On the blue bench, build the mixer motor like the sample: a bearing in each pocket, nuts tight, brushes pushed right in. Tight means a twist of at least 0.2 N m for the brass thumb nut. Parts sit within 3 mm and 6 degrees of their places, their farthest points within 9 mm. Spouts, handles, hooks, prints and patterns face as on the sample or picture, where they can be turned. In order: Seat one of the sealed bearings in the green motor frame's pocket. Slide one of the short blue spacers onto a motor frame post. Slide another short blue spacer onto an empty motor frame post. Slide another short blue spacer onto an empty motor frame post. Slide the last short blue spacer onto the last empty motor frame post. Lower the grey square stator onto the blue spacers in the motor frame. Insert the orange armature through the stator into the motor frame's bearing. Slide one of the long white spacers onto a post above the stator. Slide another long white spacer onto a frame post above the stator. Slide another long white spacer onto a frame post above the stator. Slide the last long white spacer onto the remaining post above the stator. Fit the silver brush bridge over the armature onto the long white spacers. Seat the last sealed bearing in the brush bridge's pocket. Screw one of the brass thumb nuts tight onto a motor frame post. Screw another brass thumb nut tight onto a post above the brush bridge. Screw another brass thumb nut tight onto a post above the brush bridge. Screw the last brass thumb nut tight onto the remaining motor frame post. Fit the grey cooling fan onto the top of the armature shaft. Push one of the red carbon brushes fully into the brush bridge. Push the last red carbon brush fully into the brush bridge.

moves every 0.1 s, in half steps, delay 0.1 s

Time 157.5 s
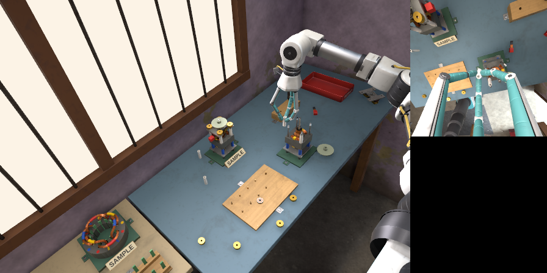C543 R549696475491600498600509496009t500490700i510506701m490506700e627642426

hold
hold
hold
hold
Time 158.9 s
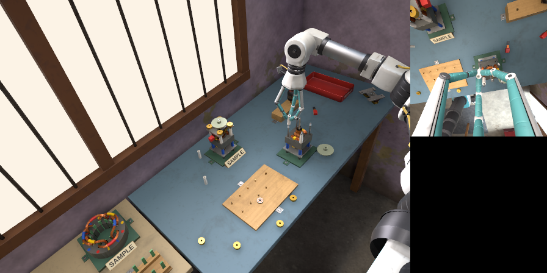C543 R552696476492600498600508500009t500490700i510506701m490506700e629642426

R496528499
R497538497
R499554496
R501568496
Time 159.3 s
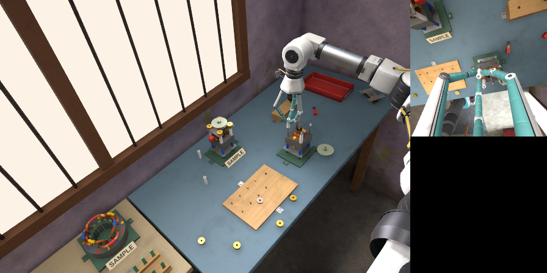C543 R552702477494600498600506500009t500490700i510506701m490506700e628643426

R501564498e509516497
R501550498
R499526496
hold
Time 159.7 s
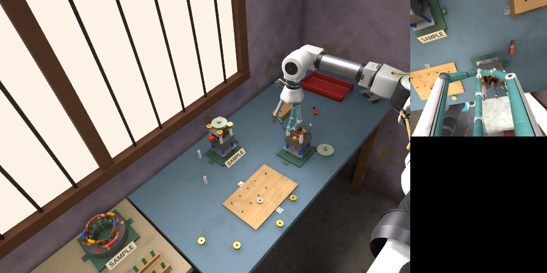C543 R552713477494600498600506500009t500490700i510506701m490506700e629646426

hold
hold
R501496498t500501499i498499499m504497498
R501492498t500501500i499500500m501499500
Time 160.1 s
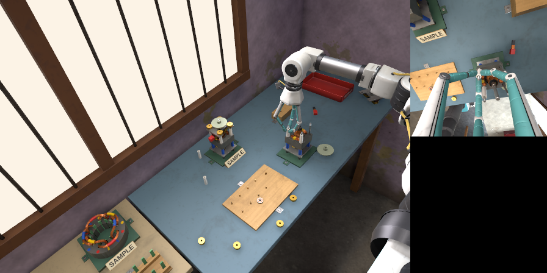C543 R552713477494600498600506500009t500490700i510506701m490506700e629646426

R501478498t500499500i501500500m499500500
R497460495i501500500m499501500
R482438491t500498500i502501500m498501500
R461434482t500498500i502501500m498501500
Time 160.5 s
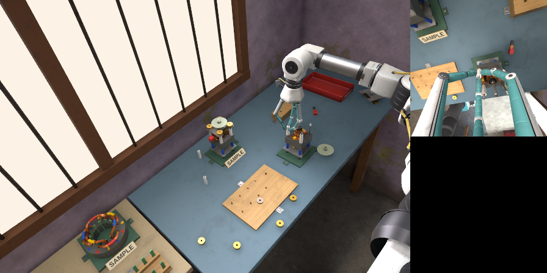C543 R552710477494600498600506500012t500489700i511506701m489506701e629645426

R424464469501500498500t500495500i504503500m496502500
R390506457501500496500t500491499i507504498m493504499
R365538450t500493499i505503499m495503499
R357550447
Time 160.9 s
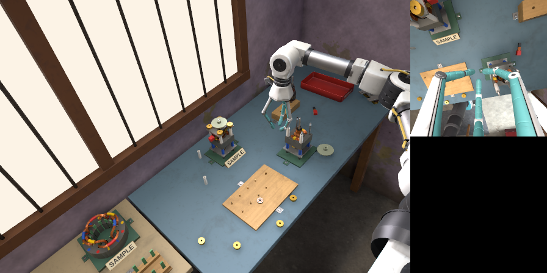C543 R538705472495600499600505500026t500481700i517510700m484510700e621643428

R358552445501500498500e389512515
R358550445e380512511
R358550445502500499500e378514504
R358550445502500499500e374520496
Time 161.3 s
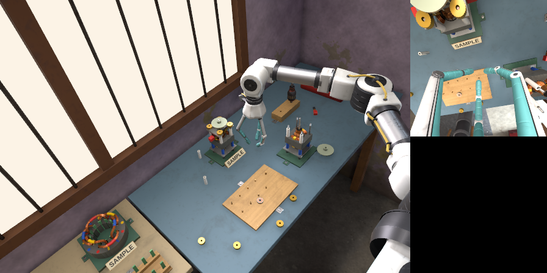C543 R513715463497600498600503500029t500479699i518511700m482510700e601645431

R360552446502500499500
R360552446
R359550448502500499500
R361548447
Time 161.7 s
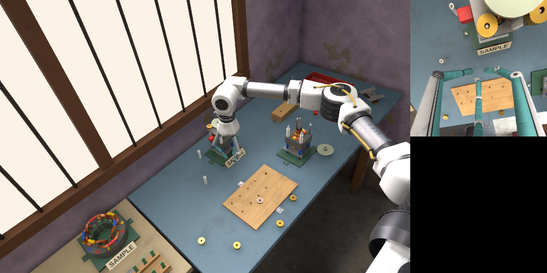C543 R488724454498600499600502500029t500479699i518511700m482510700e578648430

R375544451502500499500
R392538458
R420528468
R444518477502500501500
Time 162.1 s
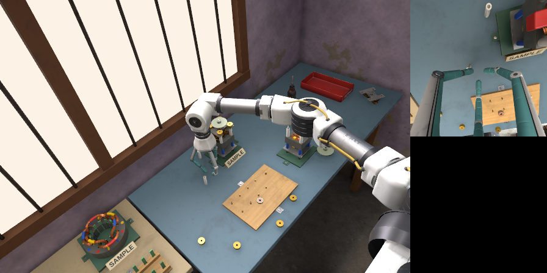C543 R467732447500600500600500500029t500479699i518511700m482510700e555653422

R470508487
hold
hold
R503498497500500500500
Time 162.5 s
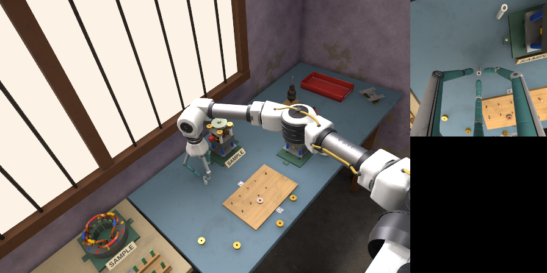C543 R461734445500600500600500500029t500479699i518511700m482510700e547654417

hold
hold
R501496498
hold
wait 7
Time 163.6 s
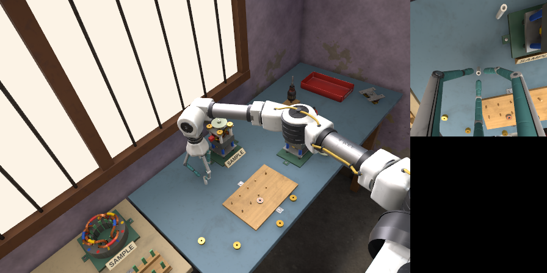C543 R461734445500600500600500500029t500479699i518511700m482510700e547654417

R501512496
R501528496
R503540497
R501538498
R501524496
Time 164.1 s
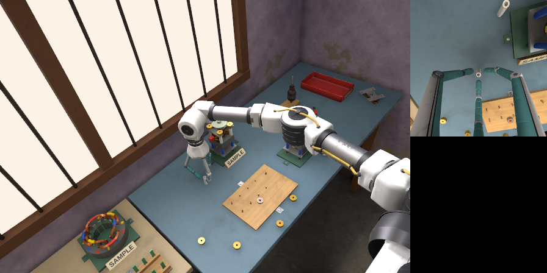C543 R461738445500600500600500500029t500479699i518511700m482510700e546656417

R501512496
hold
hold
hold
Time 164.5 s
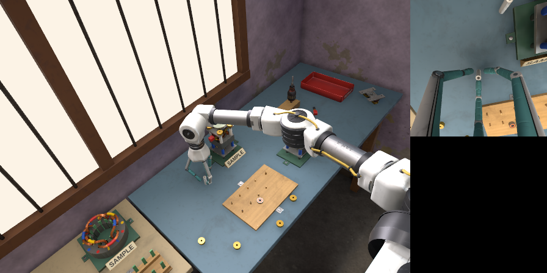C543 R461742445500600500600500500029t500479699i518511700m482510700e546658417

Rt500502501i498499501m502499501
hold
Rt500502501i497498501
Rt500503501i496498500m504498500
Rt500504500i496497499m504498500
